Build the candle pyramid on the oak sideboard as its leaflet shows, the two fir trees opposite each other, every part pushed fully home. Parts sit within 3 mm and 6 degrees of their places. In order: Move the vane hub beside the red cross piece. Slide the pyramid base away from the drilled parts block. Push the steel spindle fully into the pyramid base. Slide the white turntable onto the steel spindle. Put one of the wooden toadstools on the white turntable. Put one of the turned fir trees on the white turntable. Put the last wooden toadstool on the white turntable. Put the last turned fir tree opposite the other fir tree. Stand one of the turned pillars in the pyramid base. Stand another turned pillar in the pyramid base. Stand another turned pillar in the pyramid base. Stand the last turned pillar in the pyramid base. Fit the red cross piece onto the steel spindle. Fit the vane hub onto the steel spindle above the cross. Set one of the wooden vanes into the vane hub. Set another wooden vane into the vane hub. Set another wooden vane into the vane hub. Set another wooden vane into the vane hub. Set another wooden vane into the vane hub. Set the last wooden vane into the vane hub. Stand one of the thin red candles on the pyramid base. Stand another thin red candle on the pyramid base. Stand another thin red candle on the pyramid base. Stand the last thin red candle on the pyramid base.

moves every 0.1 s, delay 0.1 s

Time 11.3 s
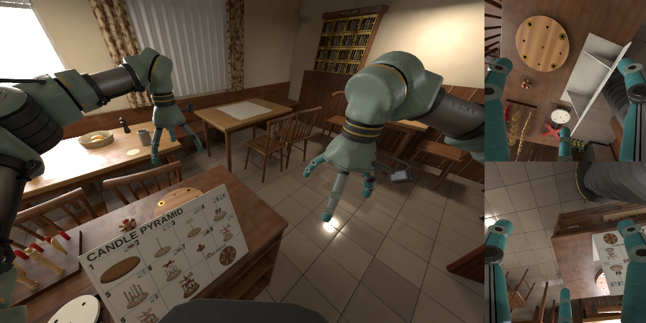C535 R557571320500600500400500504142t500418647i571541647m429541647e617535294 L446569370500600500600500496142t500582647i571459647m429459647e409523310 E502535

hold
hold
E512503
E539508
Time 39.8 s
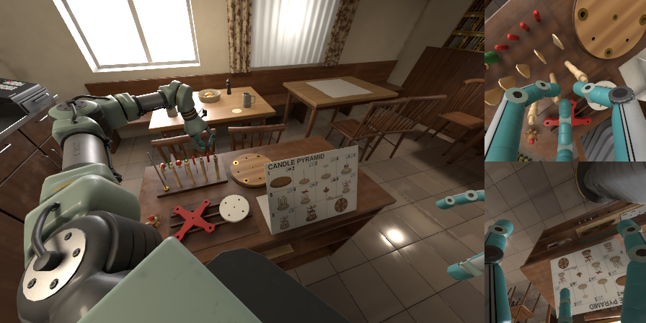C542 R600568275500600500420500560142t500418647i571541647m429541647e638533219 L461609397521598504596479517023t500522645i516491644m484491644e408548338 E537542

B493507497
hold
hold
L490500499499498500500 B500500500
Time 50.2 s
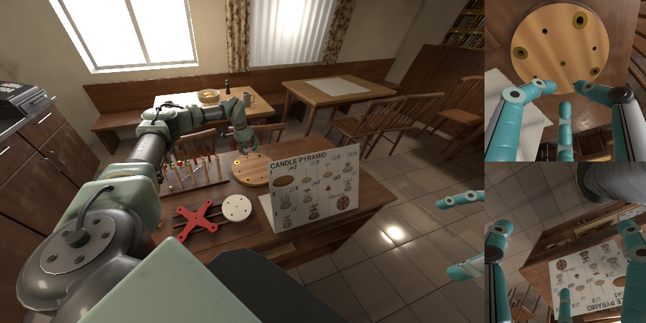C542 R599568274500600500420500560142t500418647i571541647m429541647e634533218 L508623409525596513451500587035t500526646i521487646m478487647e440558354 E537542

L442471482495484501500t500501500
L441472486494484501500
L440474489494483501500m501501499
L438475492494483501500
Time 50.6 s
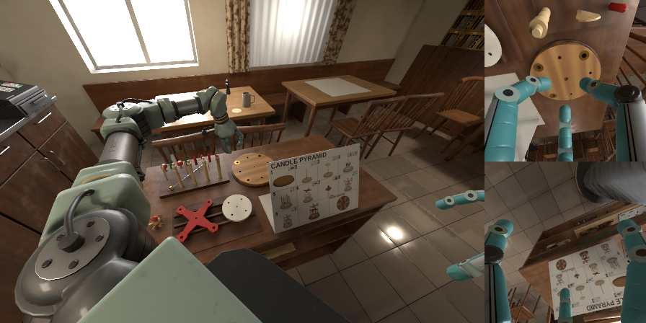C542 R599568274500600500420500560142t500418647i571541647m429541647e635533218 L487613403521597512435505576045t500530646i526485647m473484647e422553348 E537542

L437477495494482501500
L436480497494481502500
L436484499494480502500
L436488500494479502500
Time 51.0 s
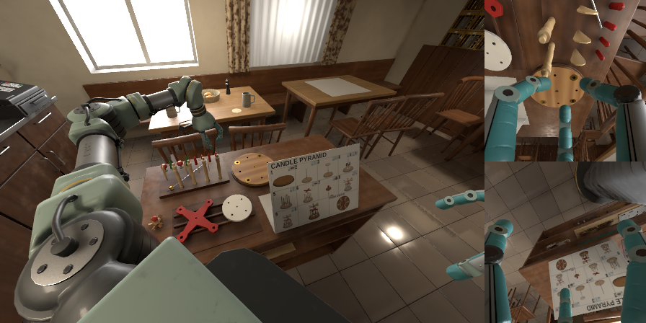C542 R599568274500600500420500560142t500418647i571541647m429541647e635533218 L465605401518598510420509559045t500530647i526485647m474485646e409551341 E537542

L437493501495478502500
L440498501495478503500
L443503499495478503500
L447509496495478503500
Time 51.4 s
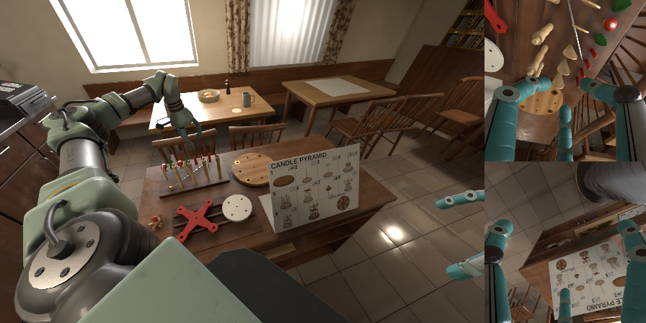C542 R599568274500600500420500560142t500418647i571541647m429541647e635533218 L442603402514599507407510536044t500530647i526485647m474485646e402550335 E537542

L451514492496478503500
L456521487496478504500
L460527481497478504500
L466534473497478504500
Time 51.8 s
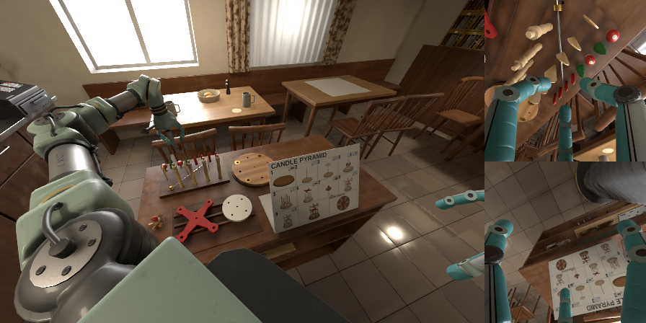C542 R600568274500600500420500560142t500418647i571541647m429541647e635533218 L424608400509600504401508509044t500530647i526485647m474485646e397552330 E537542

L472539466497478503500
L480543460497480503500
L485545456498481503500
Re500500501 L491545453498483502500e482505475
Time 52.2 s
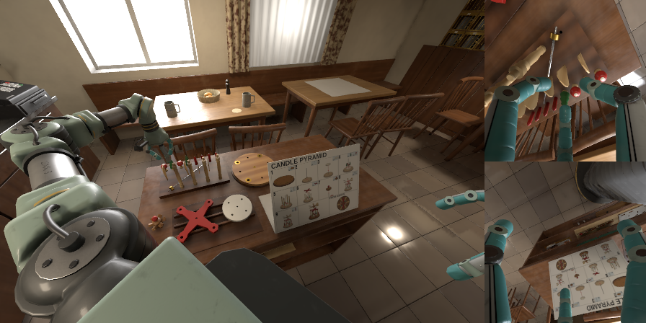C542 R600568274500600500420500560142t500418647i571541647m429541647e635533218 L413622390503600502402503482044t500530647i526485647m474485646e389554322 E537542

L494543454498485502500e485506477
L498538463499489501500
L499531474499492501500
L500519486
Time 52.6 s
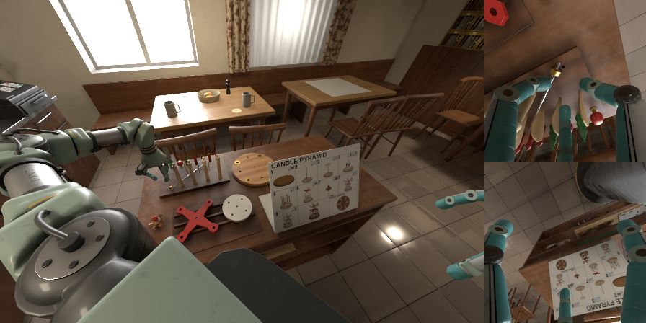C542 R600568275500600500420500560142t500418647i571541647m429541647e635533218 L410638375500600500407500464044t500530647i526485647m474485646e383555314 E537542

L500508494
L500501498
hold
hold
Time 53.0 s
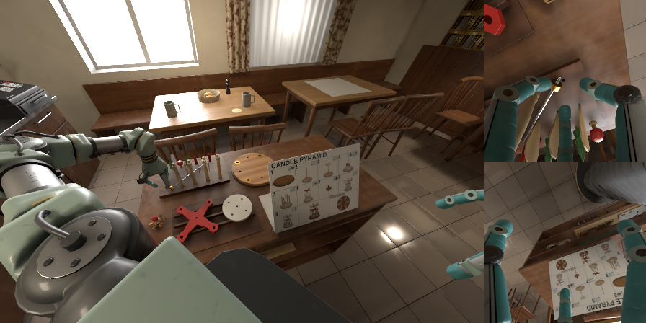C542 R600568275500600500420500560142t500418647i571541647m429541647e635533218 L410643372500600499408499460044t500530647i526485647m474485646e383556313 E537542

L504504501503499498500i499500500
L508511504506498496500t500496499i494503498m504503499
L511517506508498494500t500498500i498501500m501501500
L511518506508498494500t500495499i494504498m506503499
L508518505506499496500t500501500i501500500m499499500
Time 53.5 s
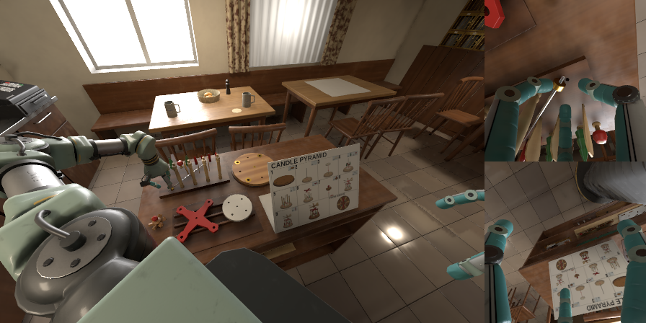C542 R600568275500600500420500560142t500418647i571541647m429541647e635533219 L412647373503600505409505459039t500528646i523486646m476487646e383556313 E537542

L505518503504499498500t500500501i501499501m499499501
L503515502t500501501
L501511500
L501506500
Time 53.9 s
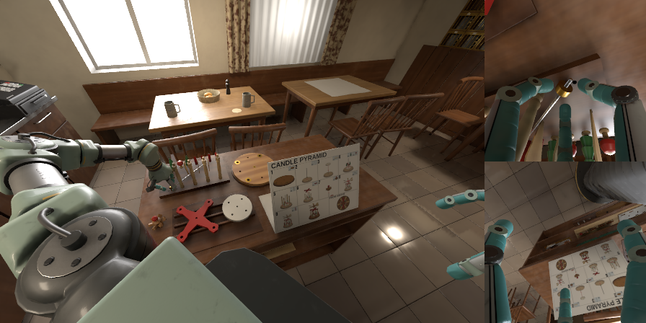C542 R600568275500600500420500560142t500418647i571541647m429541647e635533218 L415654375507599510410510458040t500528647i524486647m476486647e385557316 E537542

hold
hold
Lt500495500i496503500m504502500
Lt500487500i489507500m511506500
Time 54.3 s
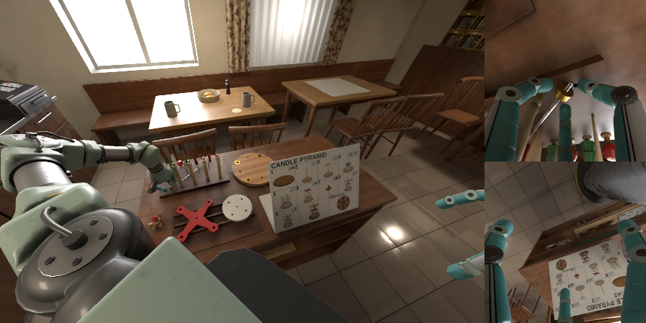C542 R600568275500600500420500560142t500418647i571541647m429541647e635533218 L415656375507599510410511458040t500528647i524486647m476486647e385557317 E537542

Lt500487500i489507500m511506500
Li490506499m511506499
Lt500497498i494503497m505503497
Lt500493495i487507492m508505494
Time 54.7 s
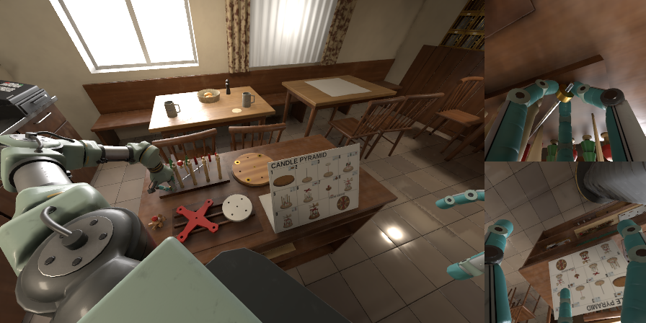C542 R600568275500600500420500560142t500418647i571541647m429541647e635533218 L415656375507599510410511458019t500516648i517490648m485491647e385557317 E537542

Lt500488493i482511488m513506492
Lm512505493
hold
Lt500490495i484510491m511504495
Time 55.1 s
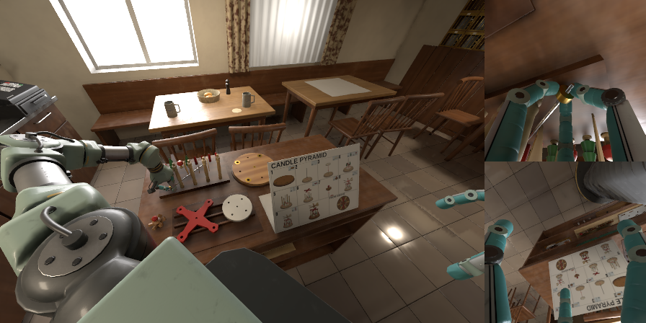C542 R600568275500600500420500560142t500418647i571541647m429541647e635533218 L415656375507599510410511458015t500515645i515491647m487494645e385557317 E537542

Li484510490
Lm511503495
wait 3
Li484511490
L501498499
hold
hold
L498497490i484512490m511502495
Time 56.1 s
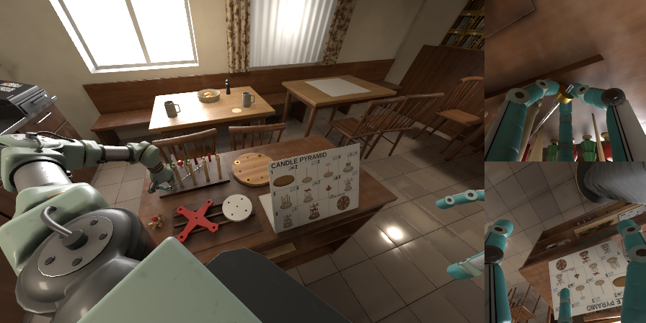C542 R600568275500600500420500560142t500418647i571541647m429541647e635533218 L415656375507599511410511458015t500515645i516491647m487494645e385557317 E537542

L495496482
L490496476
L488497476
L486498476e489502479
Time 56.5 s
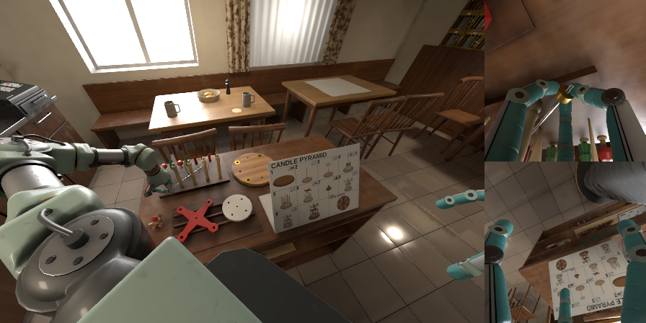C542 R600568275500600500420500560142t500418647i571541647m429541647e635533218 L413655370507599511410511458015t500515645i516492647m488493645e383556313 E537542

L486498476
L486498477m511501496
L486498477
L486498477
